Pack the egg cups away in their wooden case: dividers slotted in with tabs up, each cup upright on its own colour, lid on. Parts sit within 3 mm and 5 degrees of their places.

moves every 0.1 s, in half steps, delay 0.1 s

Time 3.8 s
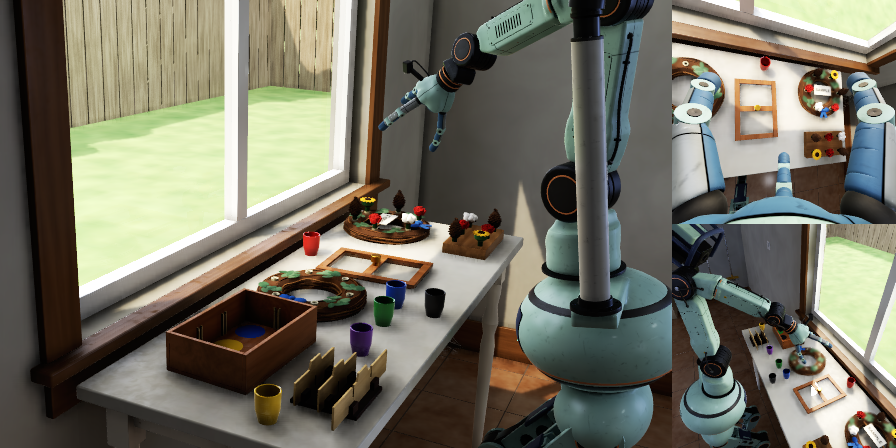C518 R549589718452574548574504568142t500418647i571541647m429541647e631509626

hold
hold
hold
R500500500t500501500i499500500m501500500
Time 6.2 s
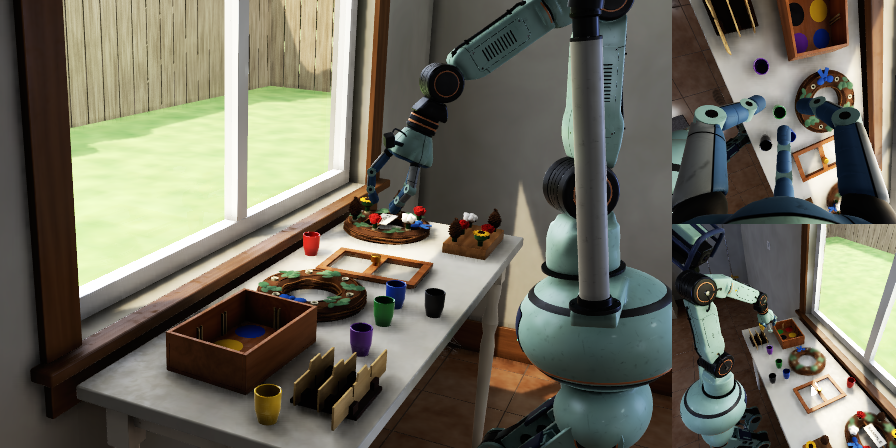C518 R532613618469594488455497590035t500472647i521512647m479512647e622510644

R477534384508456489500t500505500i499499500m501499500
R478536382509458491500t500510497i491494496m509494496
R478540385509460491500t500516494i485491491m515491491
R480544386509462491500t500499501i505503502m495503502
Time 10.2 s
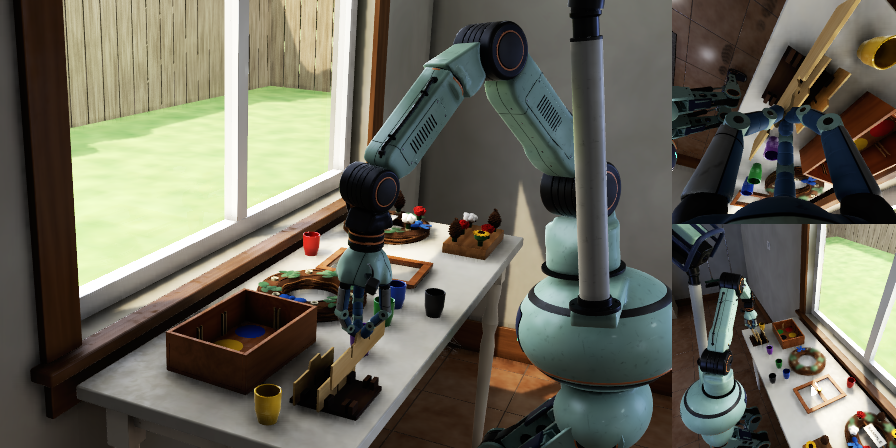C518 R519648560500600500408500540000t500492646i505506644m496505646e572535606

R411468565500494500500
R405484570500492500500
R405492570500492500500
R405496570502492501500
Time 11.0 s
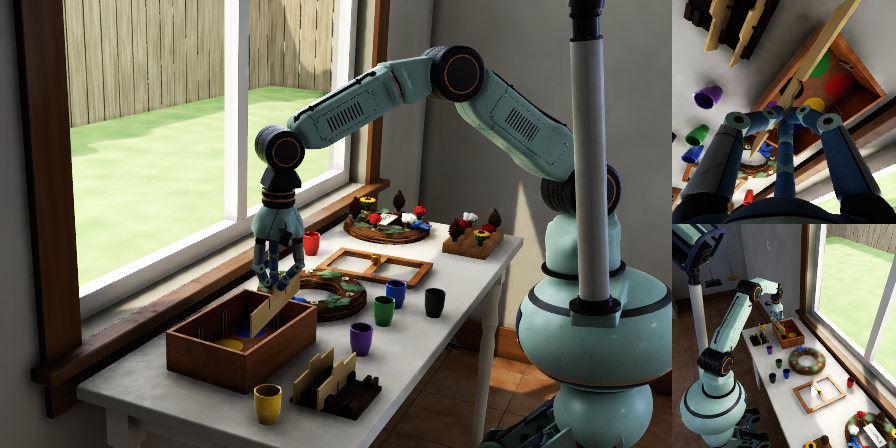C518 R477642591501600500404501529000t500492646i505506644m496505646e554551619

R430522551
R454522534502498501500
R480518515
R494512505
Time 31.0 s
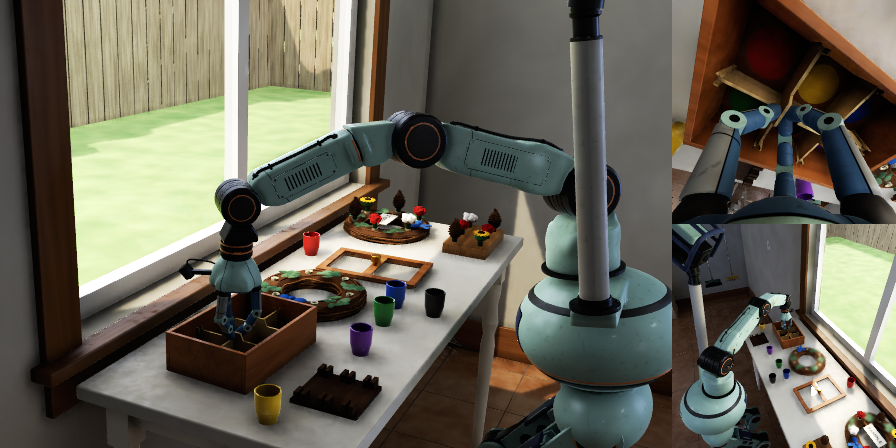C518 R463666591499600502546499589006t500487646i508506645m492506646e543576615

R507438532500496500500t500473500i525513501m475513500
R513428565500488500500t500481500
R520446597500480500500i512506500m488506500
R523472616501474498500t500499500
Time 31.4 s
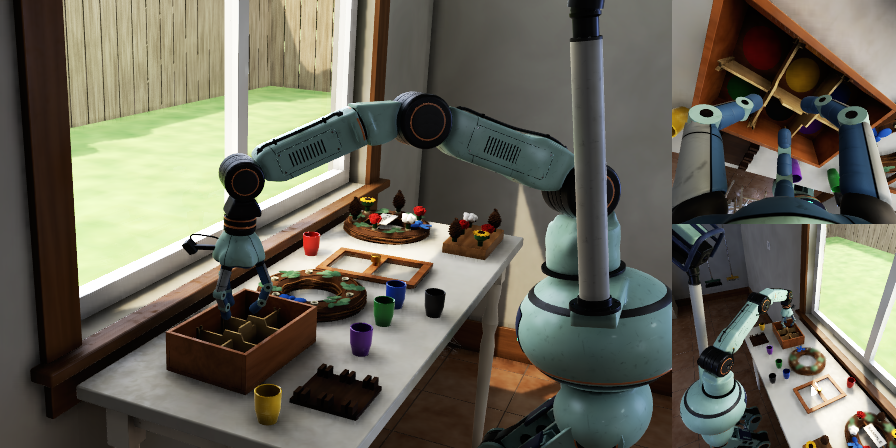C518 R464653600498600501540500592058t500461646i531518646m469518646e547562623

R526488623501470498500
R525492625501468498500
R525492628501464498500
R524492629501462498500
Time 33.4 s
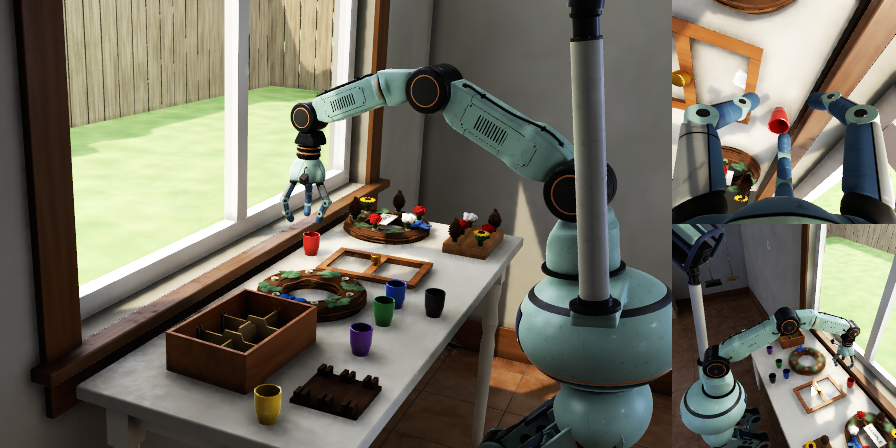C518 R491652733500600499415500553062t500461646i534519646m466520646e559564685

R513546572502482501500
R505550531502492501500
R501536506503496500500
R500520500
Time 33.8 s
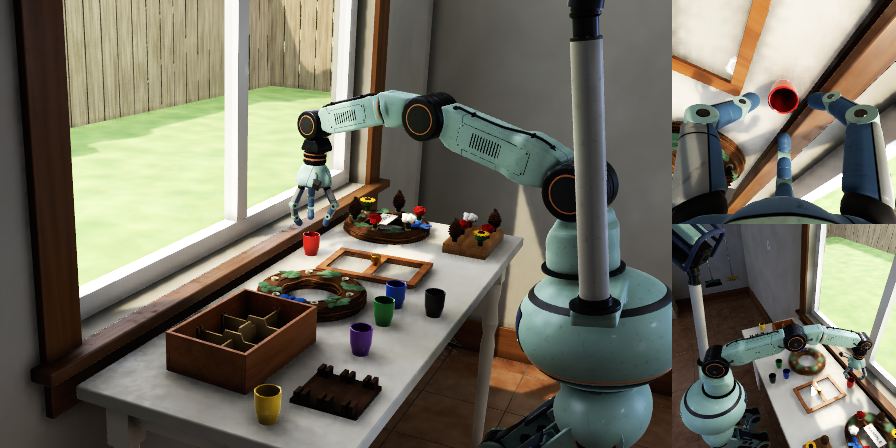C518 R494662749500600499408500540062t500461646i534519646m466520646e559581694

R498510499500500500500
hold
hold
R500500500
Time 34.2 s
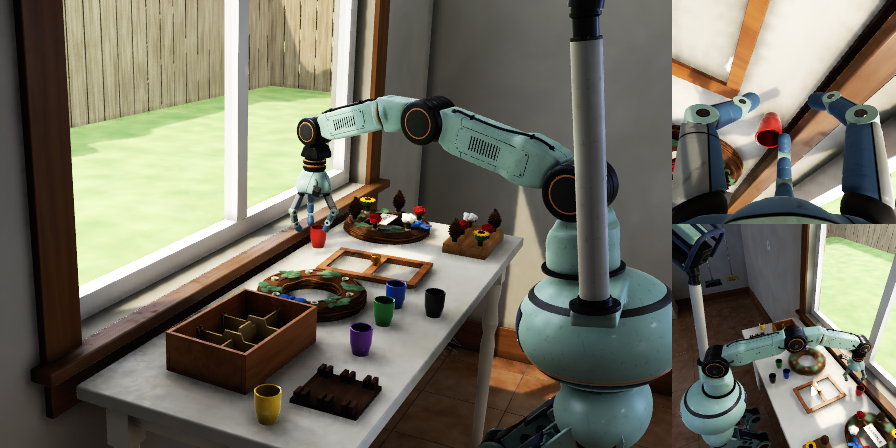C518 R494664749500600500408500540062t500461646i534519646m466520646e559582694

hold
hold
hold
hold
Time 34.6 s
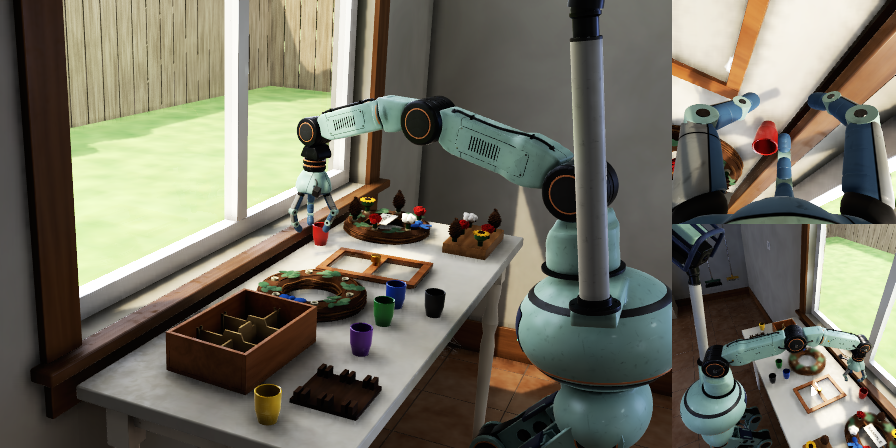C518 R494664749500600500408500540062t500461646i534519646m466520646e559582694

B500499500
B500494502
B499487505
B499480507
B499474509
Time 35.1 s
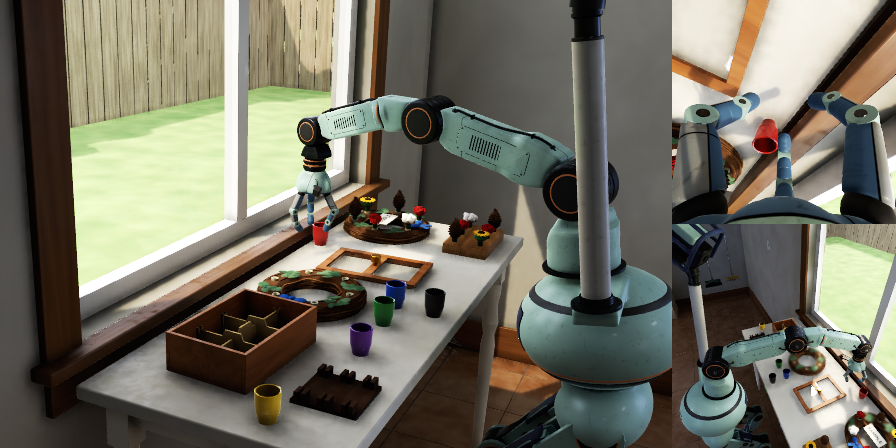C518 R495664751500600500408500539062t500461646i534519646m466520646e561582698

B499469510
B499467511
B500467512
B500467512
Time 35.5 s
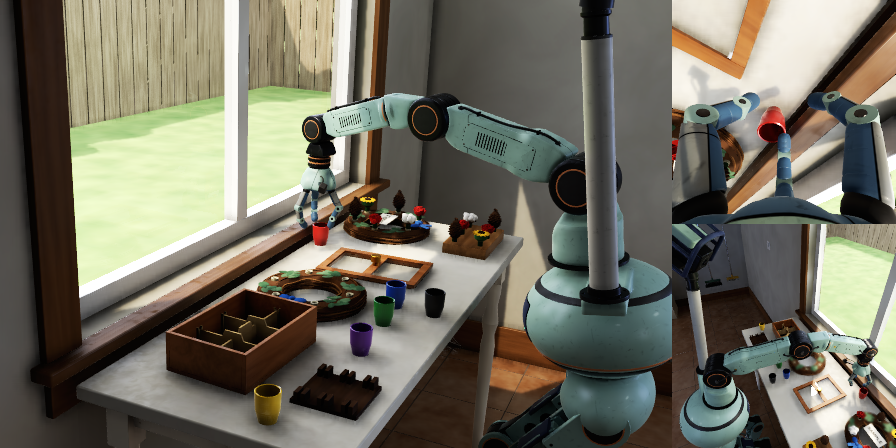C518 R498664760500600500407500536062t500461646i534519646m466520646e565582708

B499471510
B499475509
B499481507
B500487504
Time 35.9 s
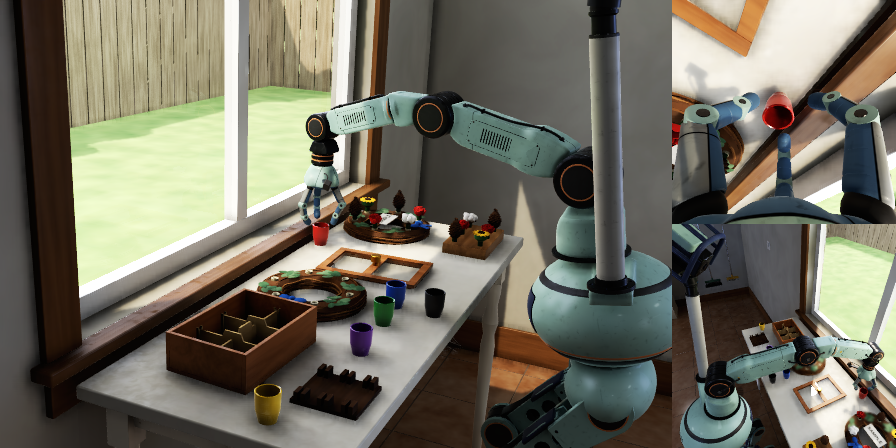C518 R499664766500600500406500533062t500461646i534519646m466520646e567582715

hold
hold
hold
hold
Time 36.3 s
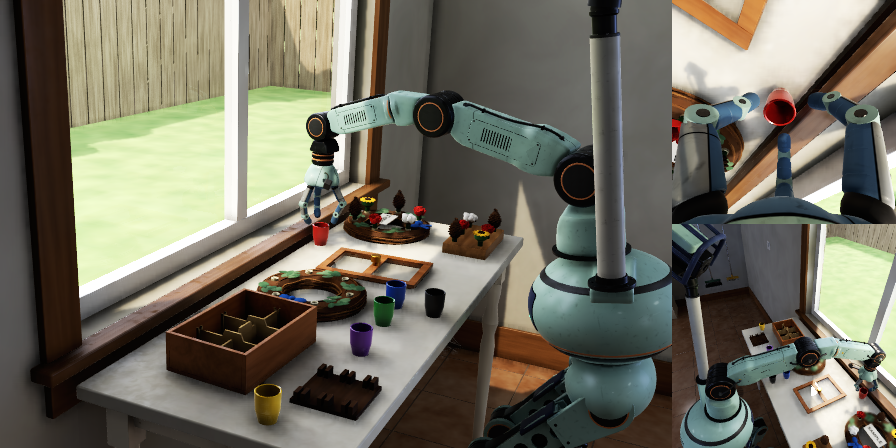C518 R499664767500600500406500533062t500461646i534519646m466520646e568582718

hold
hold
hold
R503500510
R506500519
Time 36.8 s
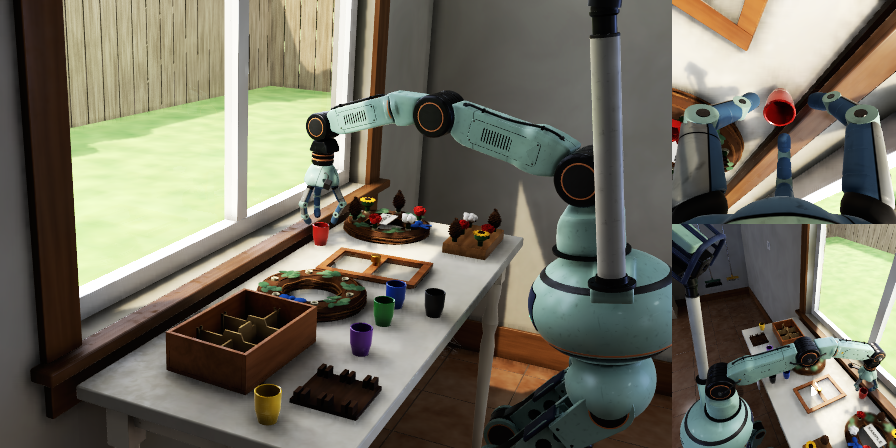C518 R499664767500600500406500533062t500461646i534519646m466520646e568582718

R505500518
R502500511
hold
hold
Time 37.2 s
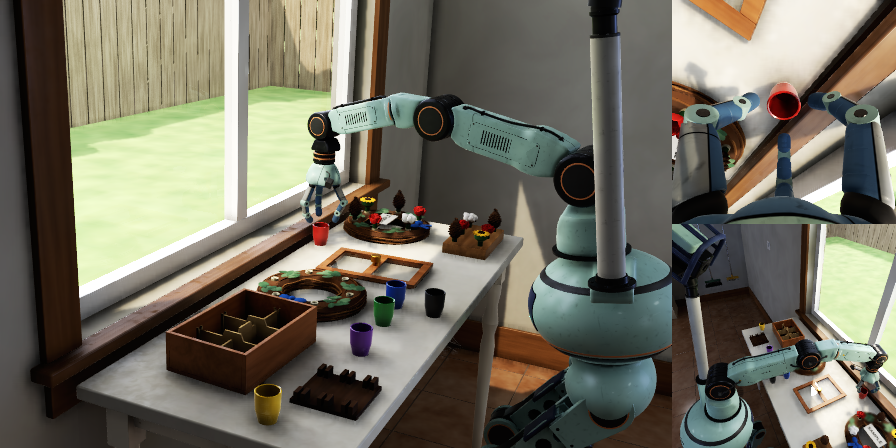C518 R500664770500600500406500533062t500461646i534519646m466520646e569585719

hold
R499514502500504500500t500505500i496498500m504497500
R500526503500508500500
R500528503i496498500
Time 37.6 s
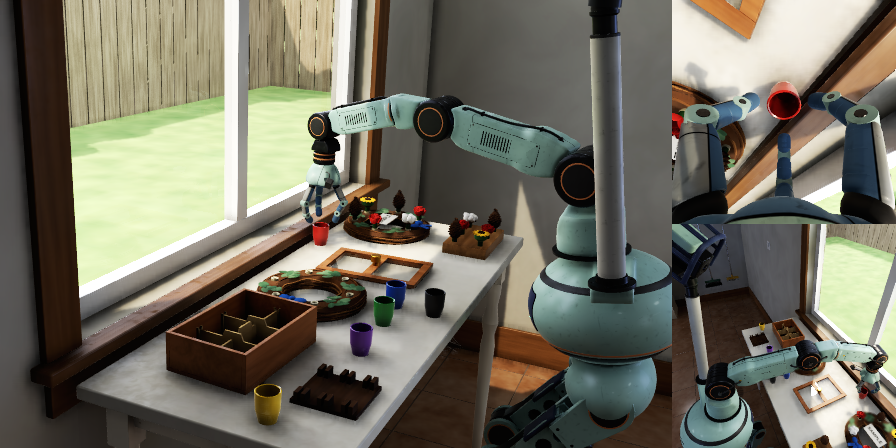C518 R500666771500600499406500535059t500463646i532519646m468519646e568587720

R499520502t500504500i496498500m504498500
R500512500t500504500i496498500m504498500
Rt500504500i496498500m504498500
R500500500t500504500i496498500m504498500
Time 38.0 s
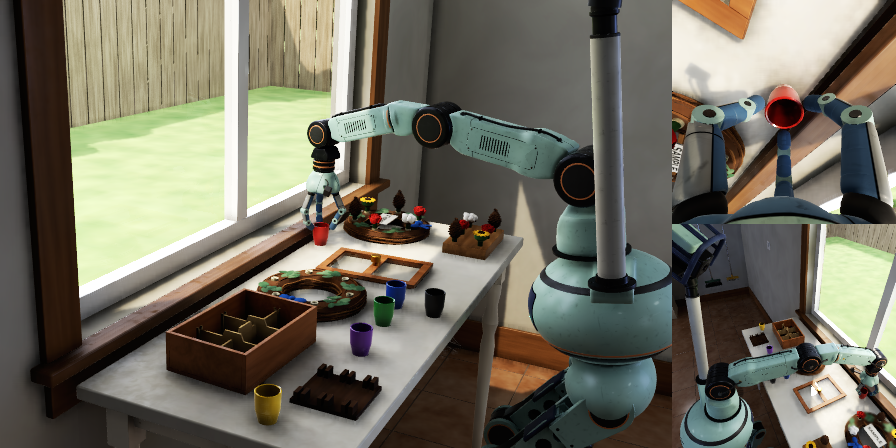C518 R500670771500600500407500536048t500468646i528516646m472516646e568588720

Rt500504500i496497500m504498500
Rt500504500i501500500m504498500
R500498500t500499500i501500500m504498500
R500484500m504498500
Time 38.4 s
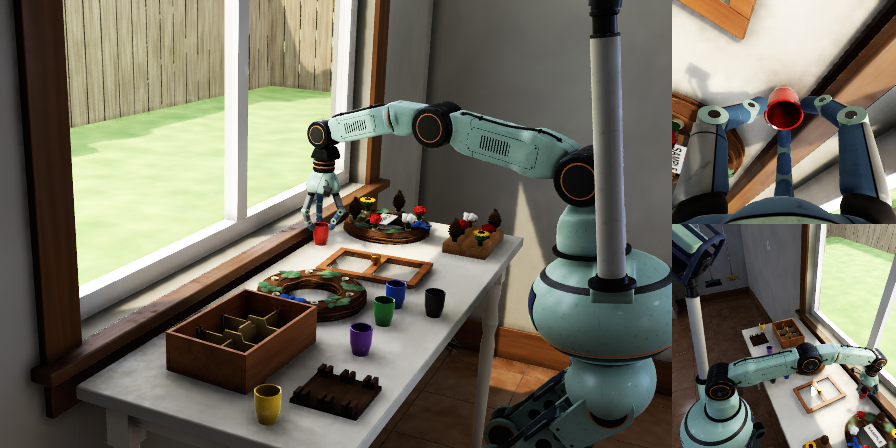C518 R500670771500600500407500536042t500471647i526516647m476514646e568588720

R500462500500502500500t500502499i497498499m501499499
R500424500500514500500t500507498i492495497m505496497
R500396497500528500500t500511497i488493496m509495496
R499384487500542500500t500503501i498499501m502499501
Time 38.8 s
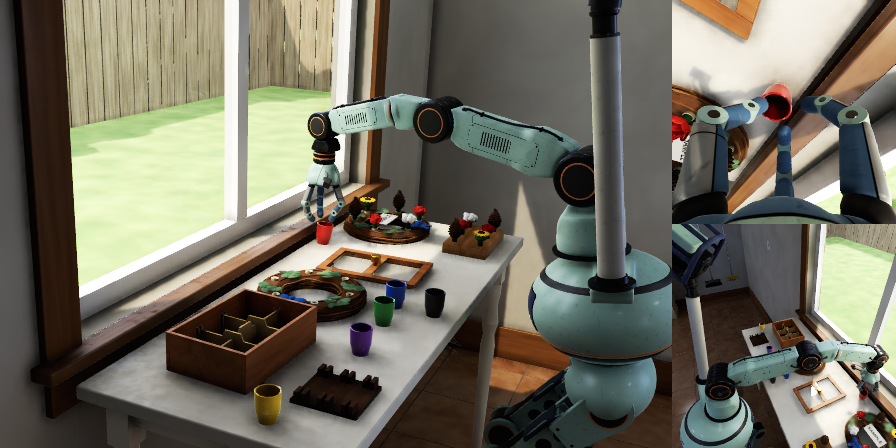C518 R500658771500600500410500543034t500474645i523513645m480511645e569581719

R496392471500552500500t500501501i500500502m500500502
R490422437500558500500t500500502i500500503m499500503
R484456408498560499500t500503501m502499501
R482476397498560499500t500504500i496498500m504498500
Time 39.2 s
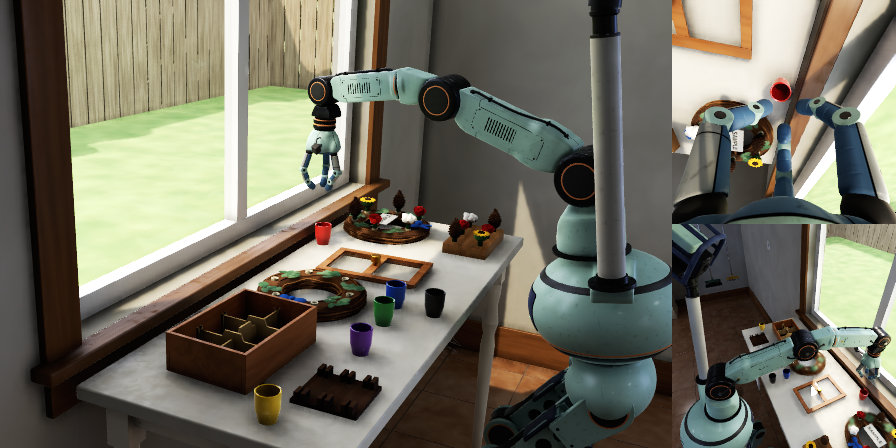C518 R499639761500600500433500574028t500477646i520512647m482510647e570565711

R482484397500562500500t500505500i495497500m504497500
R483490403499562502500t500505500i495497500m504497500
R484492404497562500500t500505500i495497500m504498500
R484492408498562499500t500505500i495497500m505498500
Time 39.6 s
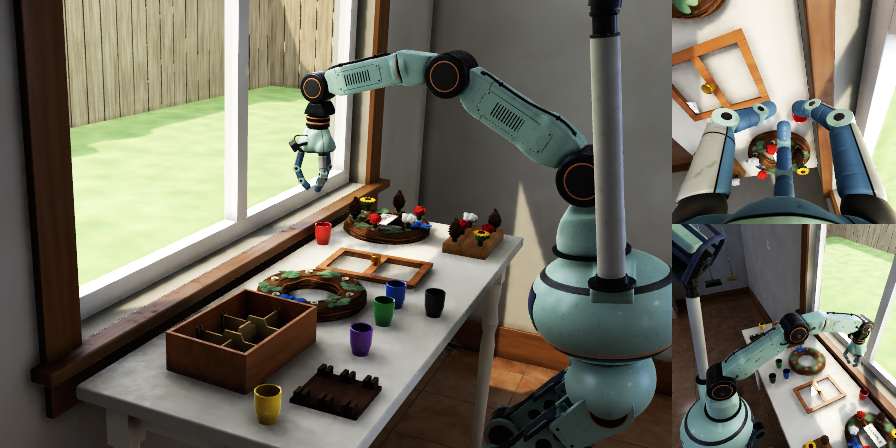C518 R495635742500600501467499595019t500482647i516509647m486508647e571555702

R482494407498562499500t500505500i495497500m505498500
R484496408499562502500t500505500i495497500m504497500
R484496408499562502500t500505500i495497500m505497500
R483498405497562500500t500505500i495497500m505497500
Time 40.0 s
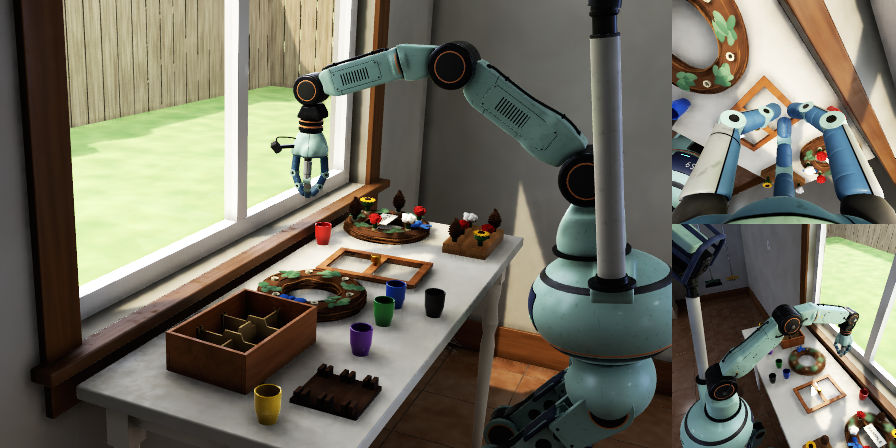C518 R491634719500600501519499598006t500489647i510506647m491505647e571549690

R483502403498562499500t500505500i495497500m505497500
R483506403498562499500t500505500i495497499
R482508397499562502500t500504498i493496496m506496496
R480512389499562502500t500505498i492496496m508496496
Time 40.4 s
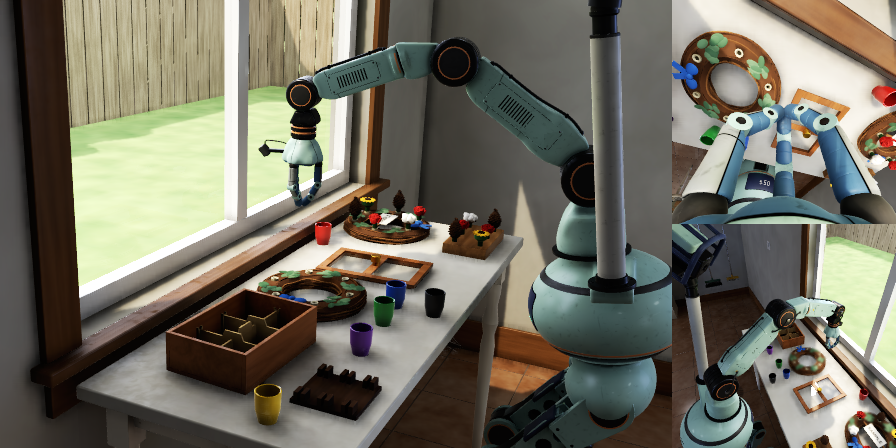C518 R487635698500600500561500579000t500492648i507504648m493504648e569547680

R480514386498558499500t500505497m507496496
R478518382498554499500i493496496m507496496
R479520387499548502500
R485526416499532502500
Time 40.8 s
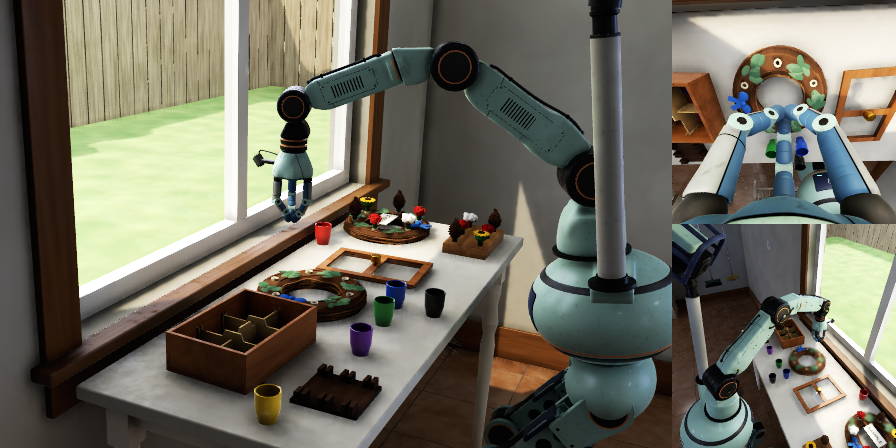C518 R482638673500600501588500548000t500493647i506504648m494503648e566550670

R493528451498518499500
R497524481498508499500
R499516494
R500508500
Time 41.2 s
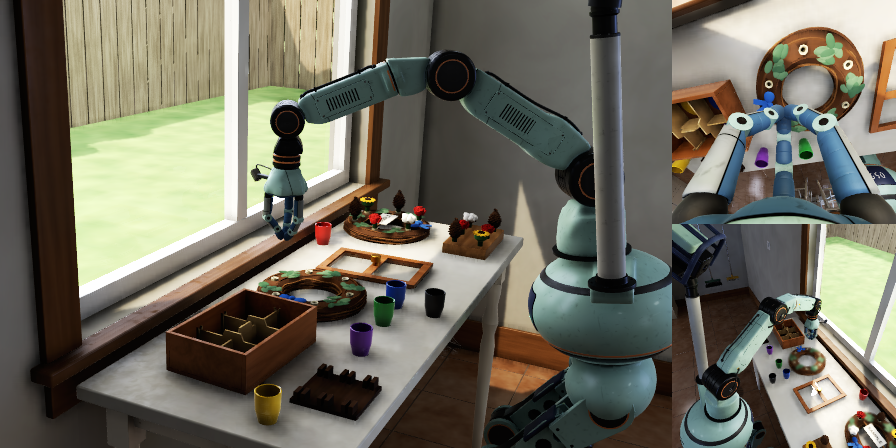C518 R481643664501600500593499537000t500493647i506504648m494503648e563553667

R500504500m506496496
Ri494496496
hold
hold
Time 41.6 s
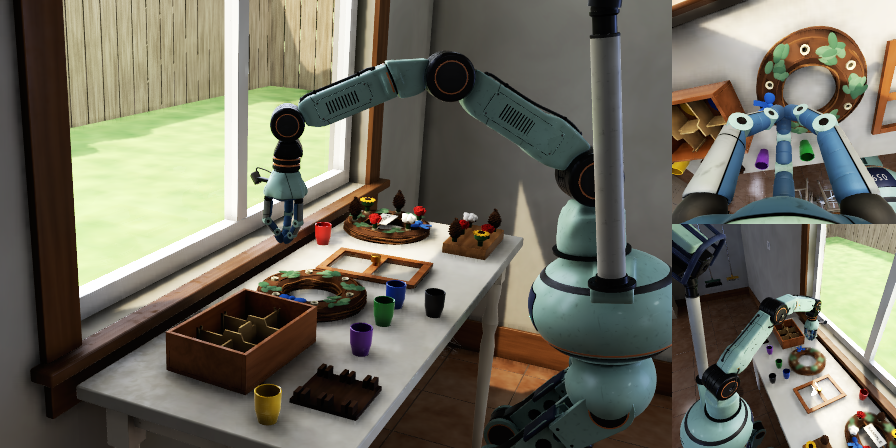C518 R481644664500600500593500537000t500493647i506504648m494503648e563553667

R503500517500494500500t500501499i497498498m503498498
R507500539500486500500t500487500i510505500m490506500
R514498574500470500500t500476500i524513500m476514500
R520498604502454501500t500474499i528516499m472516499
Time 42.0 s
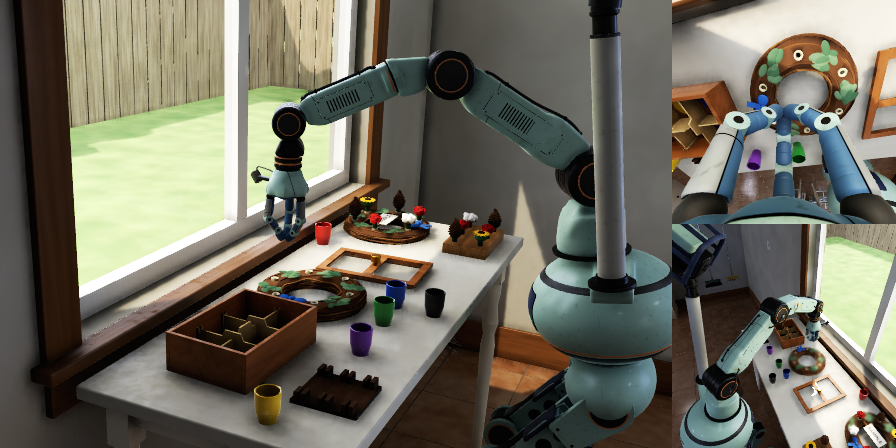C518 R483644672500600500588500547016t500482647i513507647m487507647e565552671

R521500613502444501500t500478499
R519500606500440500500i512507499
R519502599501438498500i504503500
R519504591503440500500m499501500
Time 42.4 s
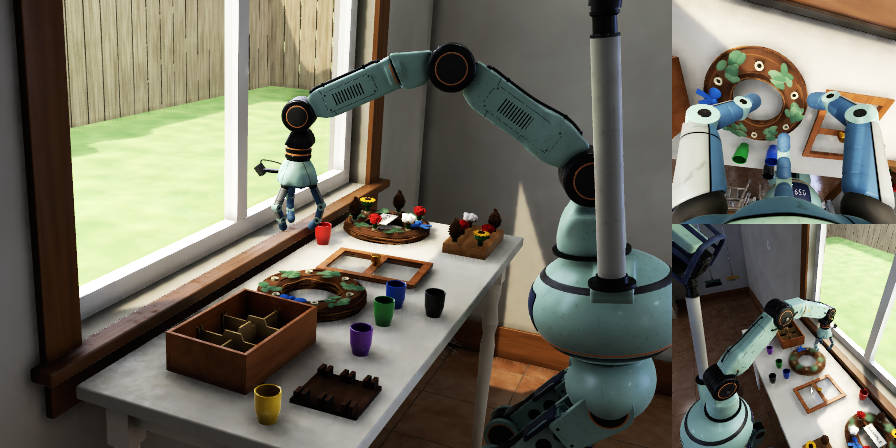C518 R487644695500600500560500580063t500461646i535519647m466519646e567550681

R517504587502438501500
R515504586500438500500
R515506584501438498500
R516508582503438500500
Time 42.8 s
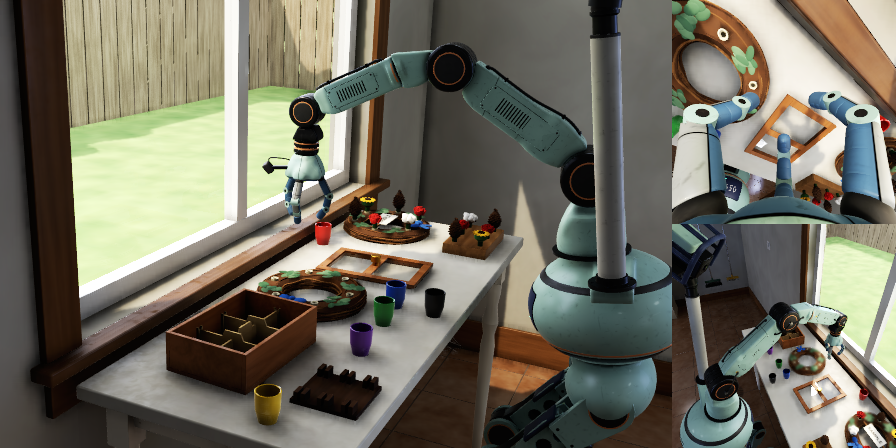C518 R491645714500600500518500598064t500460646i535520647m465520646e568552689

R516508582502438501500
R517510580500438500500
R514512581501438498500
R515514584503438500500
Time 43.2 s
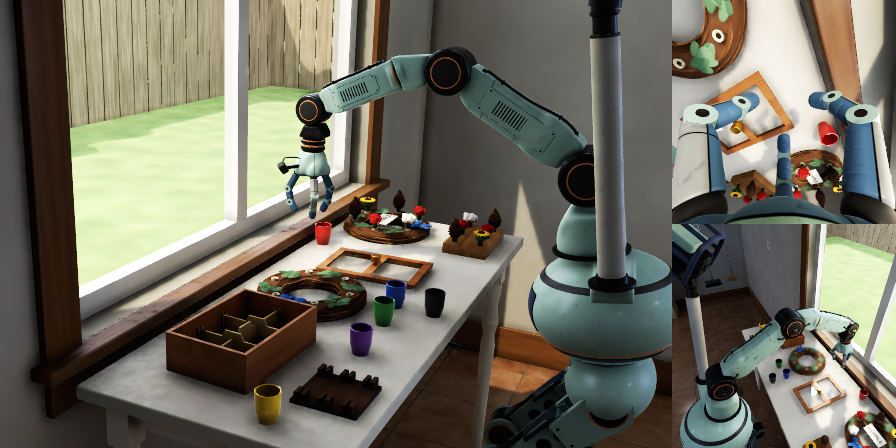C518 R494647731500600500472500596064t500460646i535520647m466520646e569556698

R516518585502438501500
R517520587502438501500
R518524593501438498500
R518526600501438498500
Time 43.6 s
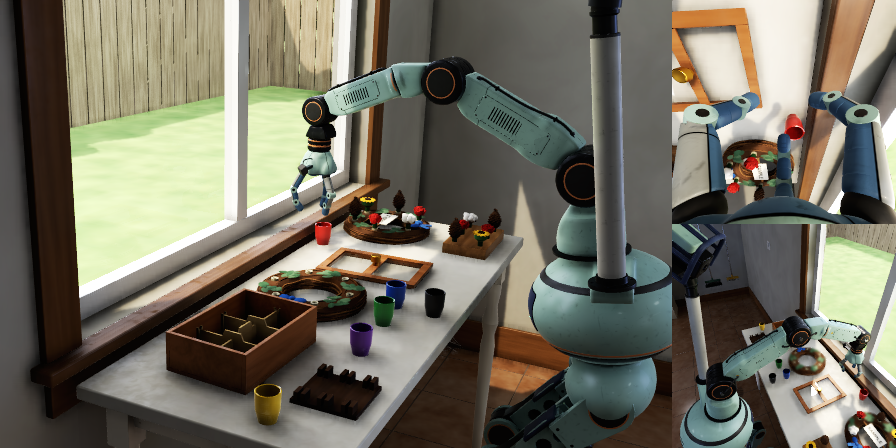C518 R498652751500600500432500573063t500460646i535520647m466520646e569564708

R519530606500442500500
R520534607502446501500
R515540576502462501500
R506542536502480501500
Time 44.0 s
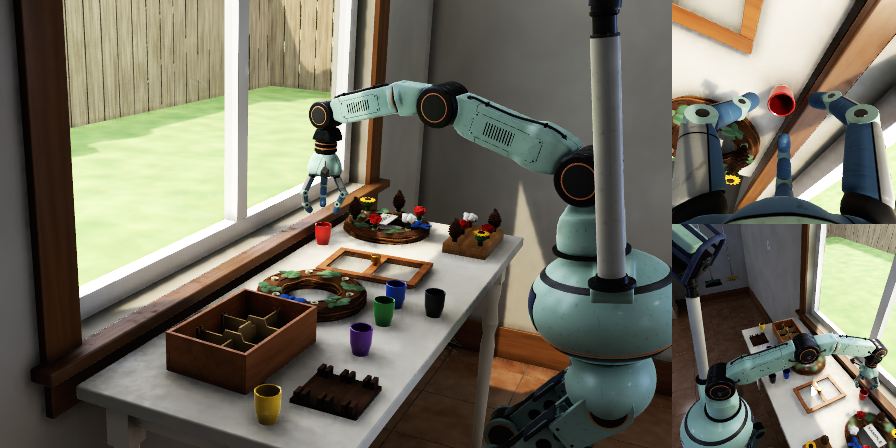C518 R502659771500600499410500543063t500460646i535520647m466520646e570580719

R500532510
R500518503
R499508502
hold
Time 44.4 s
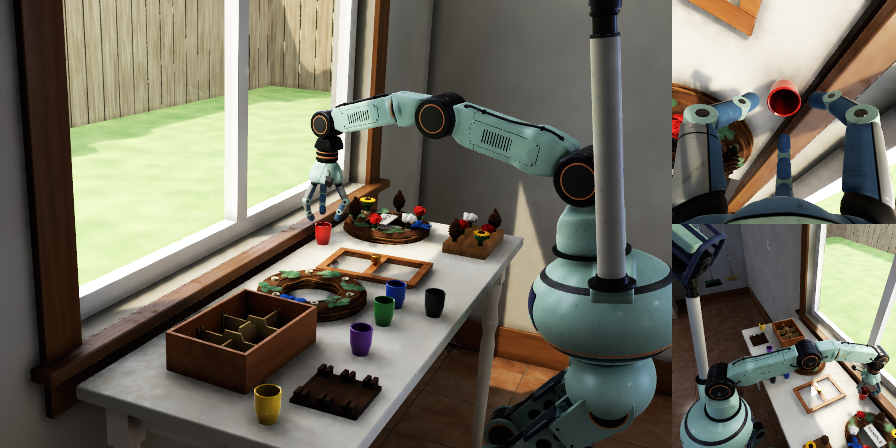C518 R502664773499600500409500541063t500460646i535520647m466520646e570583720

R500500500500498500500
R500500500
hold
hold
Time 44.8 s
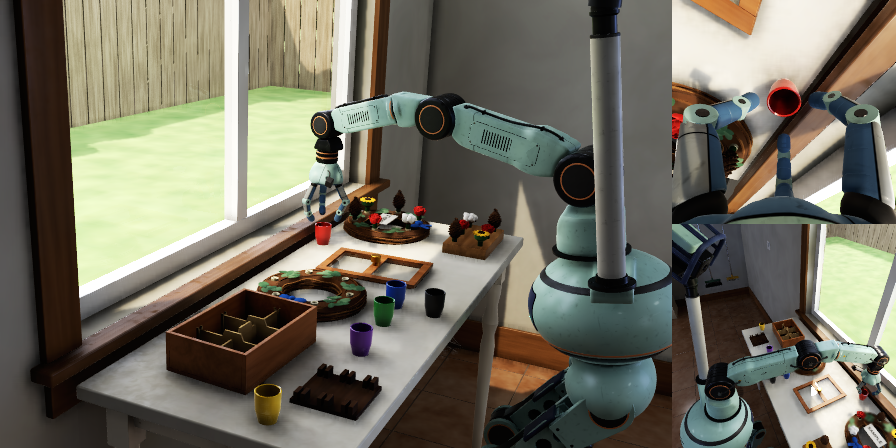C518 R502664773499600500408500540063t500460646i535520647m466520646e570584720

R501518496t500504500i495498500m504498500
R501534491
R500532493t500504500i495497500m504498500
R501522498t500504500i496497500m504498500
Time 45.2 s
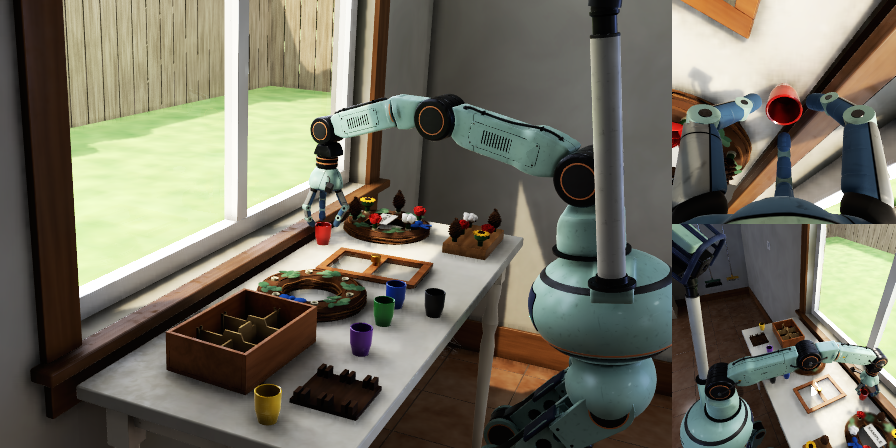C518 R502669771500600500408500540055t500464646i530518647m469518646e569584720

R500512500t500504500i496497500m504498500
R500506500t500504500i495497500m504498500
Rt500504500i495497500m504498500
Rt500504500i495497500m504498500
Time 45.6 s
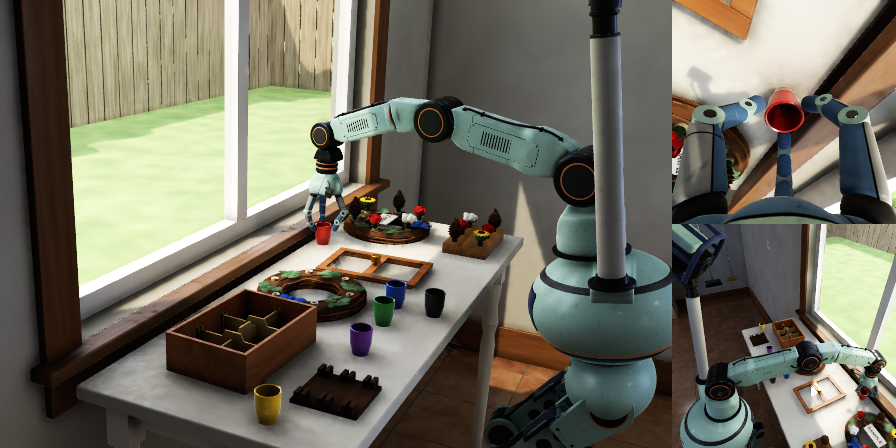C518 R502671771499600500408500540045t500469646i526515647m473516646e569585720

Rt500504500i495497499m504498500
Rt500504500i495497499m504498500
Rt500499500i499500500m500499500
Rt500503499i495497498m504497498
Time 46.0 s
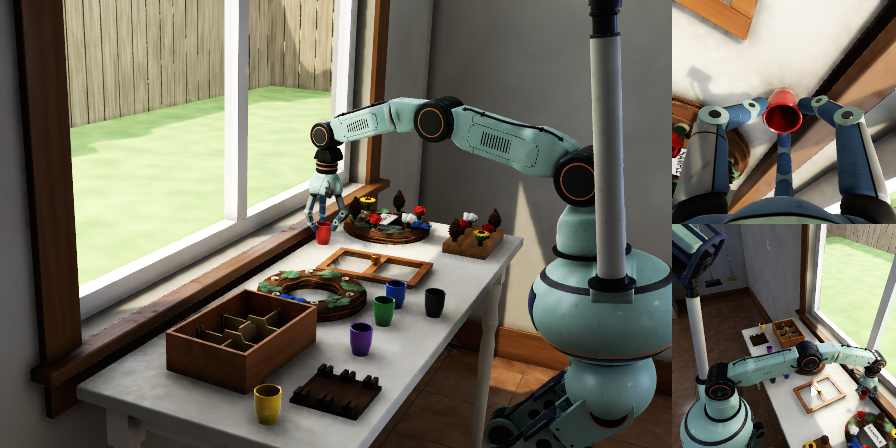C518 R502671771499600500408500540040t500471647i523513647m475515647e569585720

Rt500506498i490494496m509495496
Rt500510497i487493495m512494496
R500496500i488494495m511494496
R500484500i489494495
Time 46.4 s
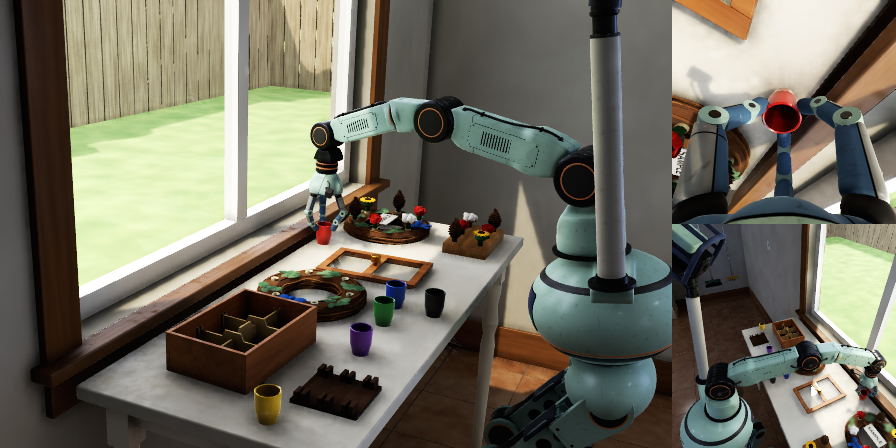C518 R502671771500600500408500540038t500472646i522512646m476514646e569585720

R500462500501504498500
R500426500501514498500
R500394497500526500500
R500382490499540502500
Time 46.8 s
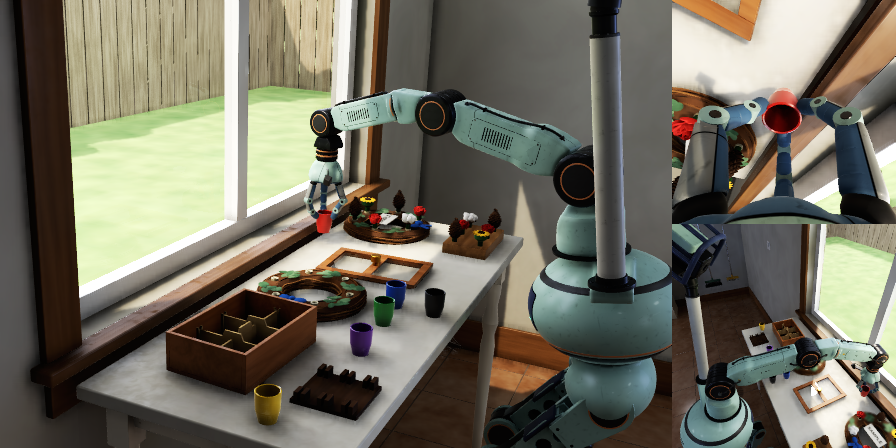C518 R502656771500600501413500549037t500472646i521513646m476514646e570578719

R497390476498550499500
R490420442498556499500
R481452409500558500500i490493496
R478472395500560500500
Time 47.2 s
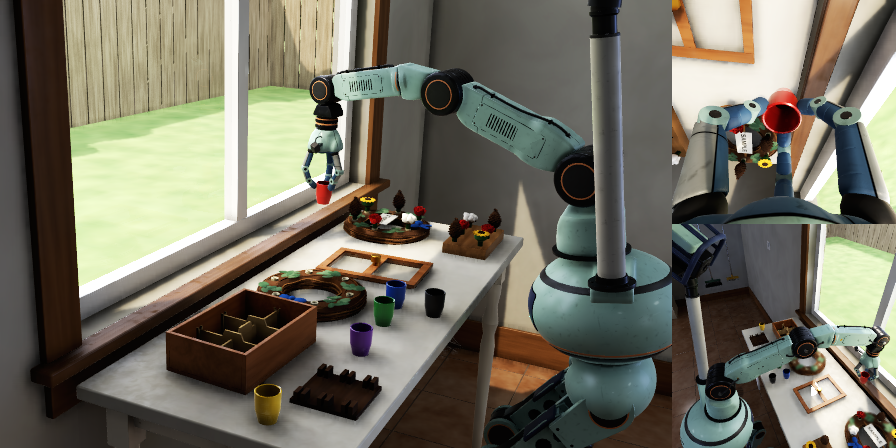C518 R500639763500600500435500576037t500472646i521513646m476514646e571568715

R480484396497562500500
R481490401497562500500
R481490401498562499500
R482492404500562500500
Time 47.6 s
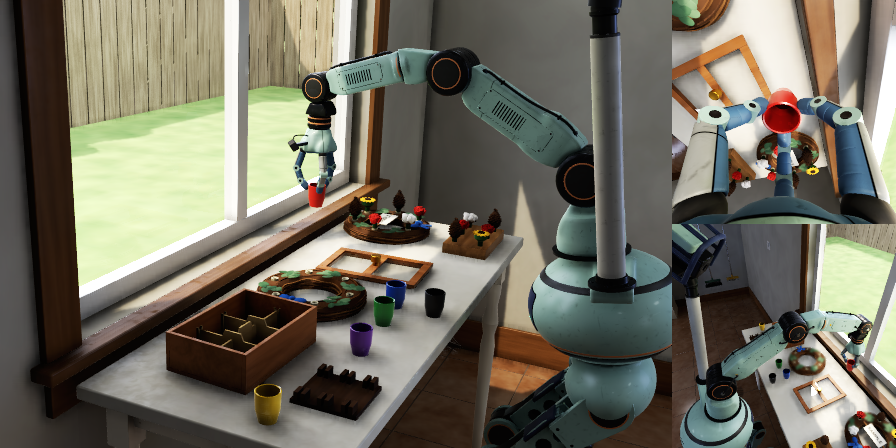C518 R496635741500600500475500597037t500472646i522512646m477514646e572555702

R482494407499562502500
R482496404497562500500
R482496404497560500500
R481500401498562499500
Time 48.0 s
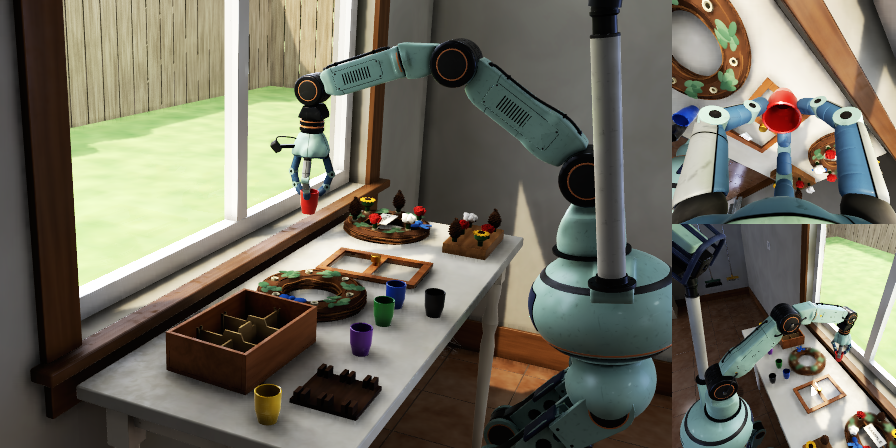C518 R491634717500600500526500597037t500472646i522512646m477514646e571548690

R481500401500562500500
R481506399500562500500
R480508393499562502500
R477512386497560500500
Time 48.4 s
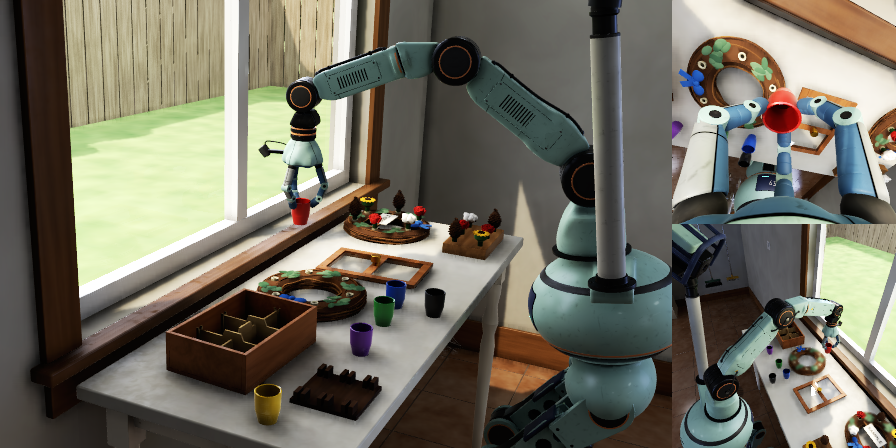C518 R488635698500600501562499578037t500472646i522512646m477514646e570547683

R478514385497558500500
R478518382498554499500
R477518389500546500500
R484524418499530502500
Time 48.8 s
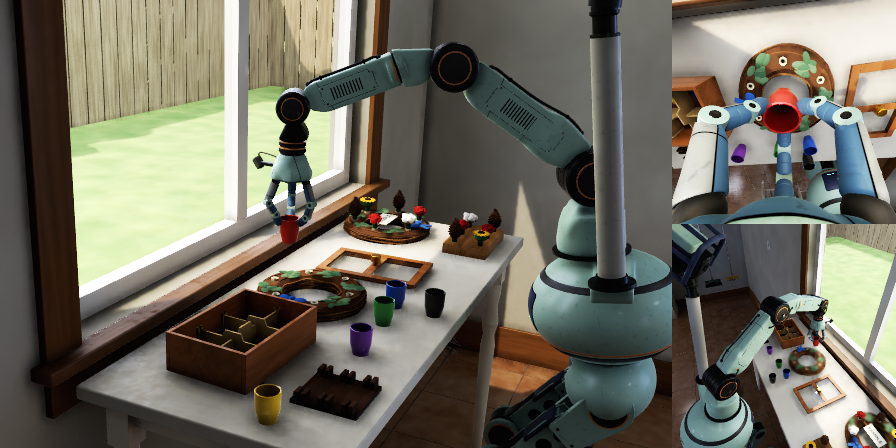C518 R483638673501600500588499547037t500472646i522512646m477514646e566549672

R491528450499518502500
R495524479
R496516495
R500508500i491492496m509493497
